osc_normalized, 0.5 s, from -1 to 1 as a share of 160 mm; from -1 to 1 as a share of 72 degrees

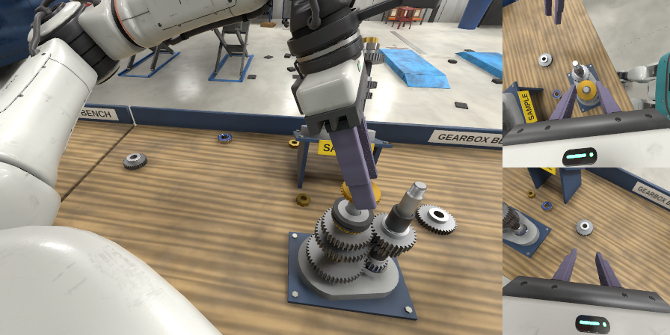R 593 -175 145, 33 45 -83, 81 -58 0, 47. L 410 88 229, 13 -44 -89, -95 -30 0, 49. Base. Head 40 40. Camera 135 55 454, 58 49 -64, 65 -76 0

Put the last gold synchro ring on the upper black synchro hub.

[0.000, 0.000, 0.000, 0.000, 0.000, 0.000, 0.27, 0.002, -0.003, -0.212, 0.000, 0.000, 0.000, -0.01, 0.000, 0.000, 0.000, 0.000, 0.000]
